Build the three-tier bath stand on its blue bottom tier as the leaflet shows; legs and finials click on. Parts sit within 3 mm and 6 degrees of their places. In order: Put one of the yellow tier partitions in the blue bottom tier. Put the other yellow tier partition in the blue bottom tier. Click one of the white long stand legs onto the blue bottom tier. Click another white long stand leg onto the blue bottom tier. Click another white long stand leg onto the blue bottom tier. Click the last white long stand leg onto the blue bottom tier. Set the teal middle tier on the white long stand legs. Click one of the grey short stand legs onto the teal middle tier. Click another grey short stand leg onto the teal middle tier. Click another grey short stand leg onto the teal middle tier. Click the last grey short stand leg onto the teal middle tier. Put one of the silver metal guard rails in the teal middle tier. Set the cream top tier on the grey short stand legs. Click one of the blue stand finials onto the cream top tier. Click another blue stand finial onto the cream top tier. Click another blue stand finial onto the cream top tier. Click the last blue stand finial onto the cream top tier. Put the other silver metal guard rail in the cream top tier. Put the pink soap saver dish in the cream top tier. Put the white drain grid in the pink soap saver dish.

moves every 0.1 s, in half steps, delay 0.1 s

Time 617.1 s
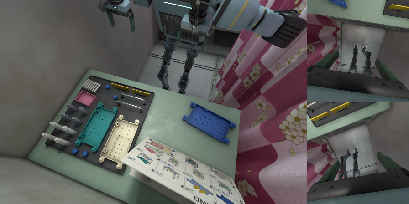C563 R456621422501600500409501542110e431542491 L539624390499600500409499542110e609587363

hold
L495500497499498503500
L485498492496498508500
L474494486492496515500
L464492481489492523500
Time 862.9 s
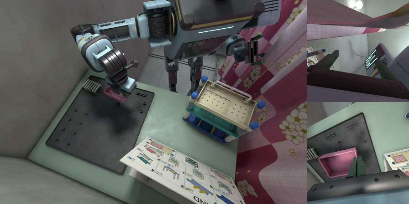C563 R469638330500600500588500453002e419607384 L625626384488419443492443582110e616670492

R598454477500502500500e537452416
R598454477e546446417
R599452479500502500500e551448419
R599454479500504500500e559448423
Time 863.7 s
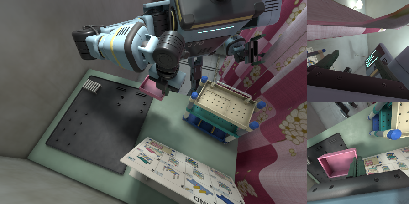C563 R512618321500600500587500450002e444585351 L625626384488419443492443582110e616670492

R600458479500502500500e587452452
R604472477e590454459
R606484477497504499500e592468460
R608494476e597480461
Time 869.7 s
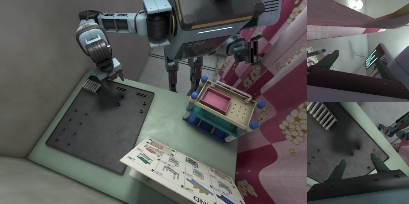C563 R441651354500600500576500565074e417611427 L625626384488419443492443582110e617670492

R406542534500472500500e517502564
R408542535500472500500e517506556
R408542535501472502500e515506544
R408544533499472503500e514506535
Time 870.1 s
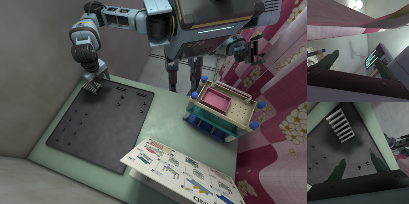C563 R420660362500600500561500579074e421612439 L625626384488419443492443582110e617670492

R410544533500472500500e511506526
R424538530500476500500e507508515
R442530522501482502500
R463524515501488502500
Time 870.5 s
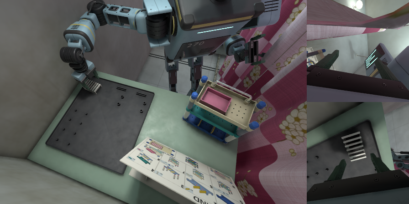C563 R404668367500600500546500589074e422613443 L625626384488419443492443582110e617670492

R478518510500494500500
R489510504498498501500
hold
R500500500
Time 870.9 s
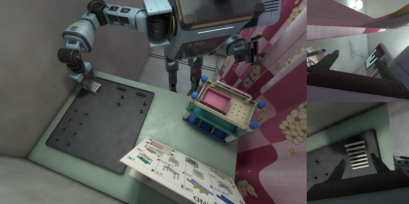C563 R400671369500600500544500590074e423613443 L625626384488419443492443582110e617670492

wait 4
R499506498502498499500
R497514499
R498522501
R498524501
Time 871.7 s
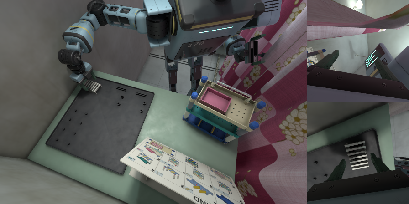C563 R400673368500600501543499590074e422613443 L625626384488419443492443582110e617670492

R500520500
R500514500
hold
hold
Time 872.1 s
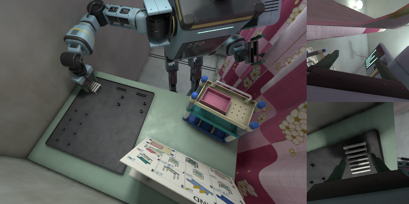C563 R400677368500600501543499590074e422614442 L625626384488419443492443582110e617670492

hold
R500500500500500500460
R500500500500500500460
R500500500500500500460
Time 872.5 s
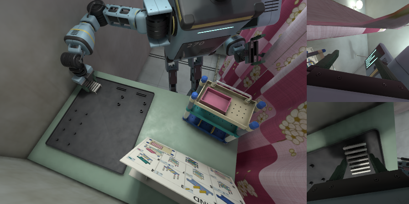C563 R400677369500600501543499590058e422614442 L625626384488419443492443582110e617670492

R500500500500500500490
R500500500500500500490
R500500500500500500490
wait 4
R502486499e501502502
R508472497e501500502
R523460492e501496502
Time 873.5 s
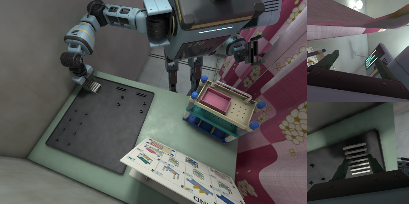C563 R400675368500600500543500590058e422614443 L625626384488419443492443582110e617670492

R539454485500502500500e499496496
R566454476e496496489
R587458469e493494485
R596460465e489492474
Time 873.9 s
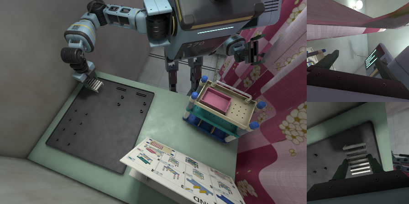C563 R411665365500600500544500590058e422613441 L625626384488419443492443582110e617670492

R598460465499502498500e487494467
R596462465e485496455
R596460465499502498500e483496444
R596458465e483494436
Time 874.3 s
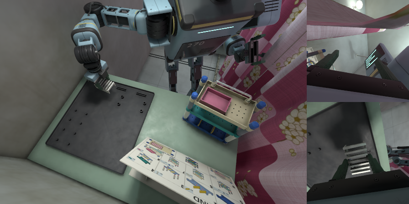C563 R432657358500600500545500590058e418611432 L625626384488419443492443582110e617670492

R596458465e483492425
R597458467502502499500e484496410
R596456465
R594456466499502498500
